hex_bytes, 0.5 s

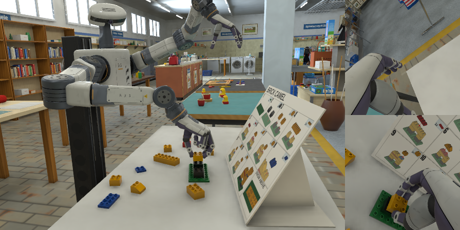R 73 325 871, 1 100 0, 100 -1 -8, 25, tips 15 26 124, 24 66 125, 6 66 124, -10 42 56, -22 42 51. L 235 -25 1258, 0 100 0, -97 0 25, 96, tips 15 12 123, 21 -106 124, 4 -106 125, -13 -107 122, -28 -104 102. Base. Camera 383, -1 22 98, 100 4 0

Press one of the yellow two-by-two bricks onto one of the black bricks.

7F580684A80A81981DE34800800800800800800800800800800800800800800800800800800800800800000800800800800800800800800800800800800800800800800800800
